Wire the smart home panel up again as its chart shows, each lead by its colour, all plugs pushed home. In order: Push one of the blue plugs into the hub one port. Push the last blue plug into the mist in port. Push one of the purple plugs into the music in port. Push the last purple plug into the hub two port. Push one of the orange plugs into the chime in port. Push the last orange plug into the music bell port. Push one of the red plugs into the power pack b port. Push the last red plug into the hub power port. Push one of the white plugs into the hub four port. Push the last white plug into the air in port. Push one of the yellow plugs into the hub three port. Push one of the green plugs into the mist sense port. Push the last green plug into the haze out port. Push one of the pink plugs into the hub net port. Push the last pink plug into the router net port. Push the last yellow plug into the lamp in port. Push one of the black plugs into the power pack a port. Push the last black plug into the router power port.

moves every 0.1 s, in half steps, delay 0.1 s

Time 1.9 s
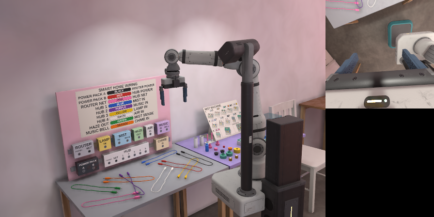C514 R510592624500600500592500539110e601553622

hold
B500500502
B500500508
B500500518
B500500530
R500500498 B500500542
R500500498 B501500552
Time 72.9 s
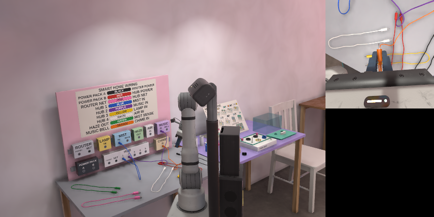C514 R517687728465593514539500592011e529593636

R570490620500530498500
R554490627500530498500
R538492632502530500500
R517496635502530500500
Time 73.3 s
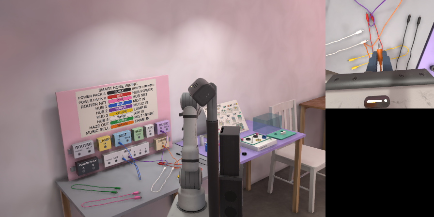C514 R528685753469593521557501582011e533599655

R495498637502530500500
R471500634502528500500
R452502625502526500500
R433506616502524500500
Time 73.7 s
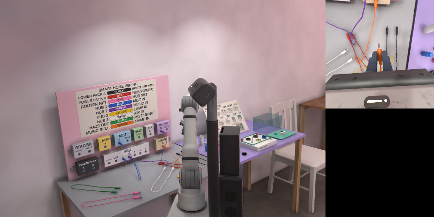C514 R524685780474593526572500570011e532608674

R421510609502522500500
R416514602502518500500
R420516591502512500500
R438514570502508500500
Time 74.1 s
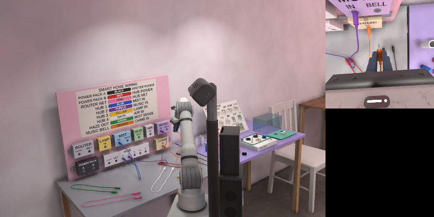C514 R508687800478593530580500560011e525622691

R461510547
R481504523
hold
hold
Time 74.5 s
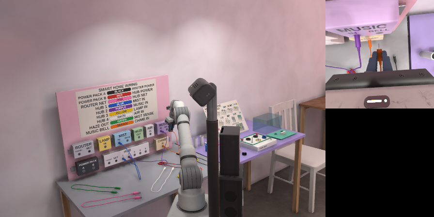C514 R503689806478593531581500559011e522628696

hold
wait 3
R497502508
R493502516
R491502521
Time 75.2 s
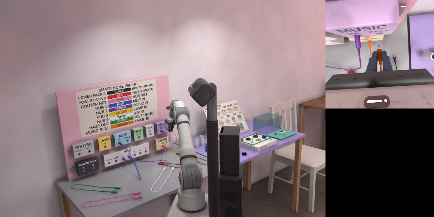C514 R502689807478593531581500559011e522630697

R491502519500500502500
R491500517
R491500513
R493500510
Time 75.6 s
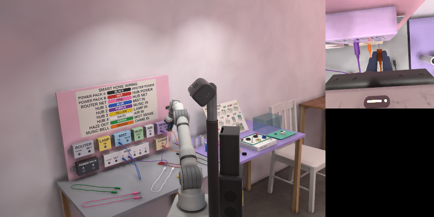C514 R500689811478592531581500559011e521634701

R493500510
R493500510
R491498511
R491500513
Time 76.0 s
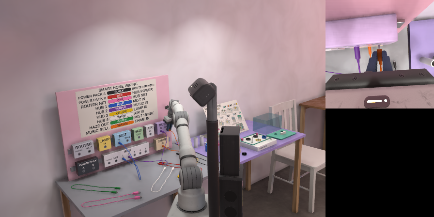C514 R499689813478593530581500559011e520638703

R489500515
R489500515
R487500517
R489500515
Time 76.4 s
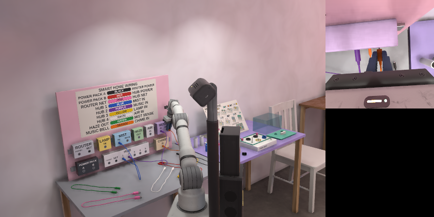C514 R498689815478593530581501559011e519641705

hold
R498500504
R502500498
hold
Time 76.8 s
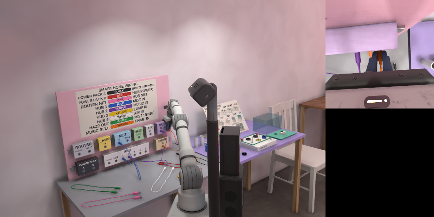C514 R498689815478593530581500559011e520640704

R502498496
hold
hold
R502498498498500500515
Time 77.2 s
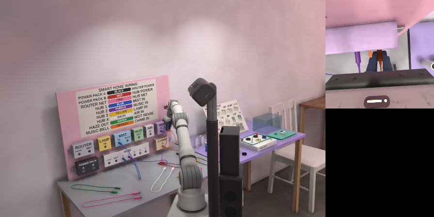C514 R498689815477592531581500558011e520639704

hold
R502498498
hold
hold
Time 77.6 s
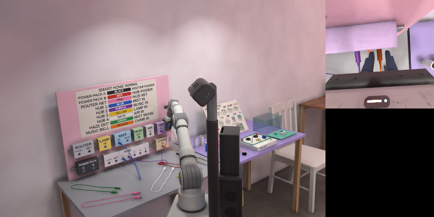C514 R498689814477593530581501558026e520639704

hold
R505480488500498500492
R510460471
R512448443502500500500
R509454421
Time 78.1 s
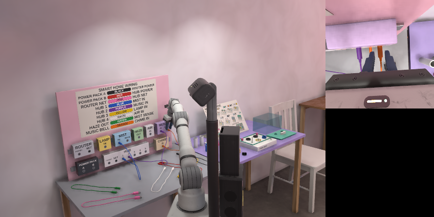C514 R499684811477592531581501559018e521630698

R502470408500498500500
R496490404502494500500
R488512403504490504500
R482526399506486506500
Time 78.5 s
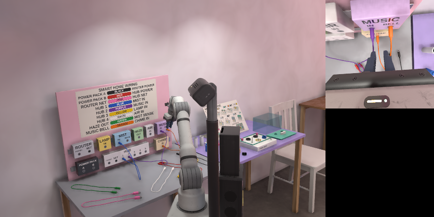C514 R499679792476592532579499561018e522612679

R473542397506480508500
R466558400509476509500
R458572406511472511500
R454582415511472513500
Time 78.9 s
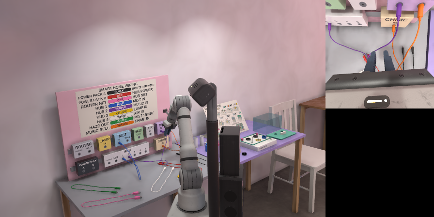C514 R493689771466588534569500572018e522603664

R453592427509472513500
R452598439507474514500
R457604455507476512500
R464600468507480510500
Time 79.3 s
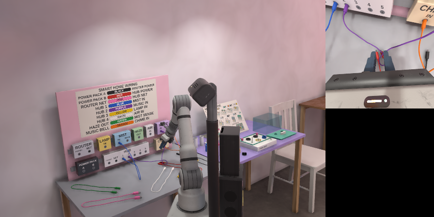C514 R483708757451582531554500584018e521604667

R477580481504486506500
R490554493
R496526498500498502500
hold
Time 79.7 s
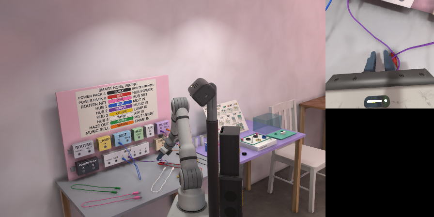C514 R479723754446579529547500588018e519609674

hold
hold
hold
R507500516500500500497
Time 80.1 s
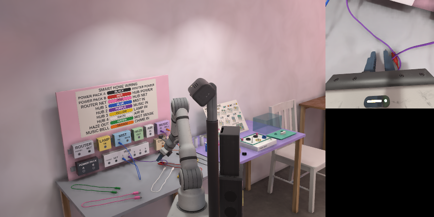C514 R479724753446579529547500588018e520609674

R512504529500498500500
R510514525
R503522510
R500526500
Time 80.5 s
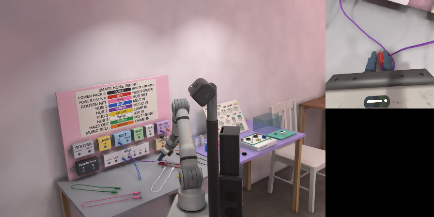C514 R480726758445579528546500589015e520612679

R500528500
R500526500
R500520500
R500512498
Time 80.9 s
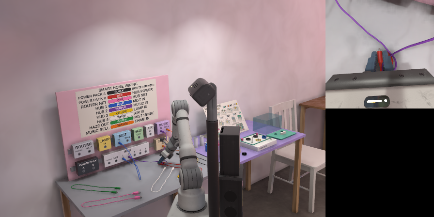C514 R480732758445579529546500589015e520614682

R500508500
R502504498
R504504498
hold
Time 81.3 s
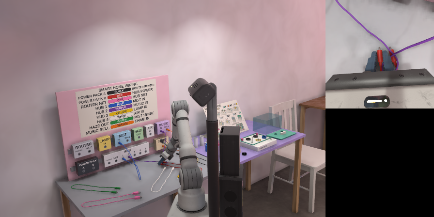C514 R481733757445579529547500589015e520615682

hold
R500500500500500500485
hold
hold
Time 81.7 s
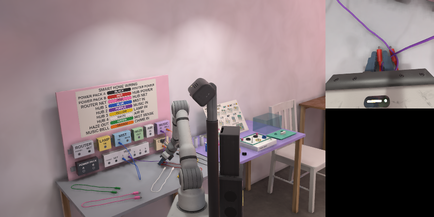C514 R481733757445579529546500589013e520615682

hold
hold
hold
R502476498
R502446494
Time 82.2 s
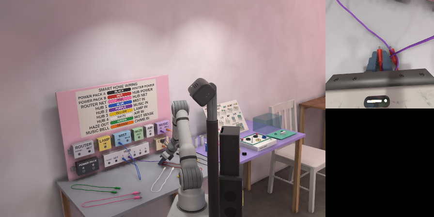C514 R481731757445579529547500589011e520614681

R505410480500502500500
R508392465500504498500
R511386445498506498500
R510392429498506496500
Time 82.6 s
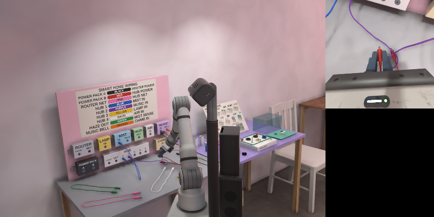C514 R482711750447579530549500587011e522603664

R504404414496506494500
R500416402493506490500
R491428394491506489500
R481436389491508487500
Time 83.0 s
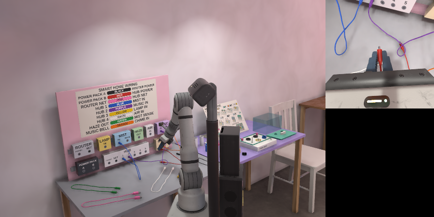C514 R482693731453583530553500585011e524594636

R471446386489508485500
R463454384489508485500
R451462387487510485500
R441468388487510485500
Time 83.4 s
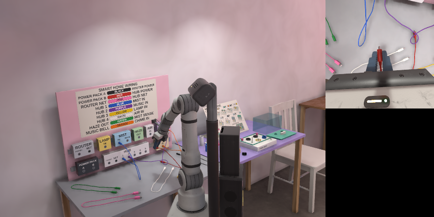C514 R475683707464590527559500581011e529592614

R427476394489510487500
R418482401491510491500
R404490412496510496500
R395498421498510502500
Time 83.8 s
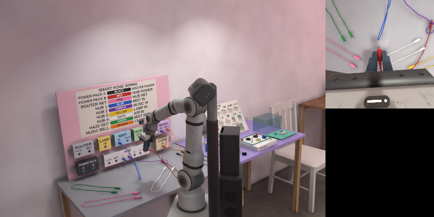C514 R458678687473593525565499576011e536593610

R384506435502510506500
R377514452507510510500
R370522472511510513500
R369530490513508515500
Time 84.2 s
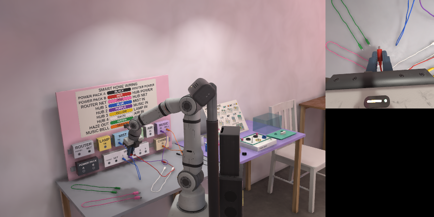C514 R434681677471590532571499570011e527592619

R370538510513508517500
R376546530513508517500
R383552546513508513500
R392556559513508511500
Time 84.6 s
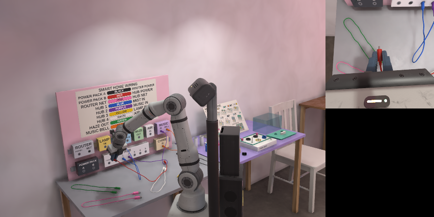C514 R409689682464583542576500565011e505595628

R400560569509508509500
R411566576506506508500
R419570581504506506500
R425574585504506504500
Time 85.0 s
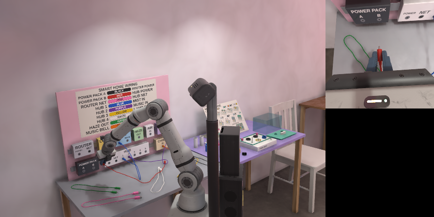C514 R390702697463579548579500561011e483604639

R433576582
R443576576
R458560559
R472542538
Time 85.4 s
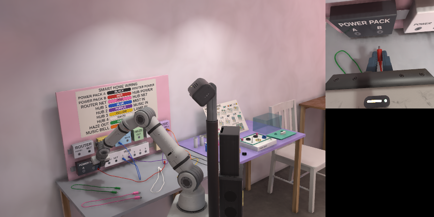C514 R378716713463579549580500560011e468617649

R487522519
hold
hold
hold
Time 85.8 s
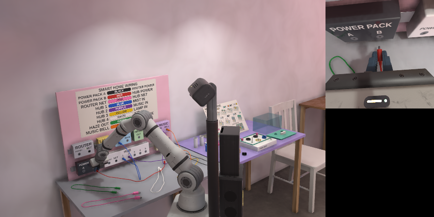C514 R377719715463578549580500560011e466619651

R497500508500502500500
R491500517498502498500
R489500521
R489500521
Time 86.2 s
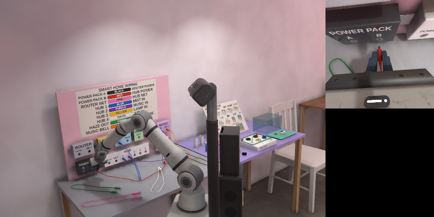C514 R375719718464579549580500560011e465621653

R491498517
R491498513
R493500510
R493500510
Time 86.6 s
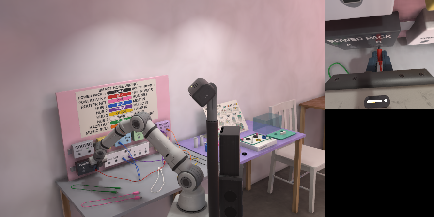C514 R373719721464579549580500559011e464623654

R493500510
R491498513
R489498515
R487498515
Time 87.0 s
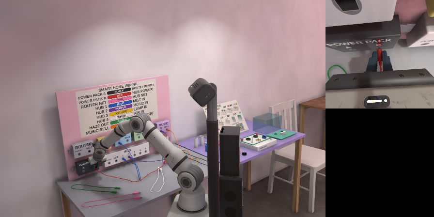C514 R373719722464580548580500559011e463624655

R489498515
R493498508
R498498500
R504498496
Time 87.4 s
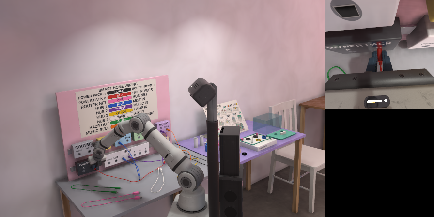C514 R372719723464580549580500559011e463625656

R504498494
hold
hold
R504498494500500500514
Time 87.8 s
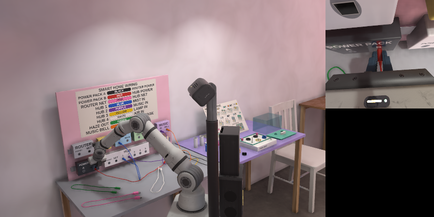C514 R372719723463579549580500560011e463624655

hold
hold
hold
hold
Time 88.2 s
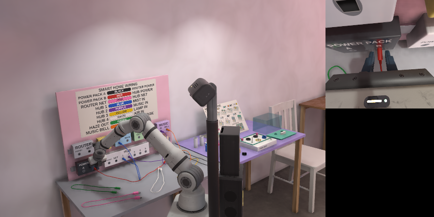C514 R372719722463579549580500560025e463624655

hold
R502496498500502500494
R513482491
R533466482498506498500
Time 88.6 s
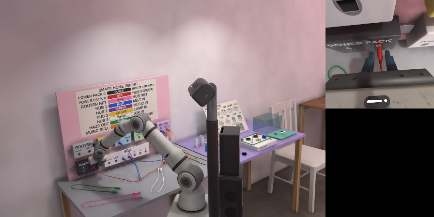C514 R373718721464579550581500559019e464623654

R569452478496516498500
R599450480494526496500
R620454488494532496500
R626464500492536495500
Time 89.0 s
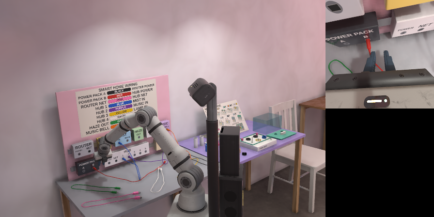C514 R391708717473581552589501545019e476611648

R629476510492540495500
R631482518490542497500
R632486524490542497500
R630490530490540497500
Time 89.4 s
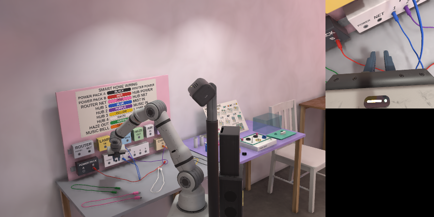C514 R418704720489585551598501519019e489604646

R629496536492540497500
R627498540492538499500
R625500544492536499500
R621504546492532499500
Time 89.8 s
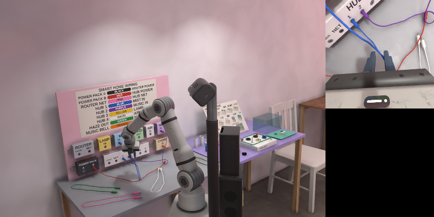C514 R444703728503588547600501492019e498600647

R617508551494526500500
R616512555496520500500
R612518559498512500500
R606526559
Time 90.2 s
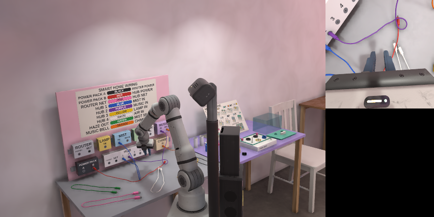C514 R468706739509590543597501478019e506600651

R598538560500502498500
R582548555
R553550539
R525544518
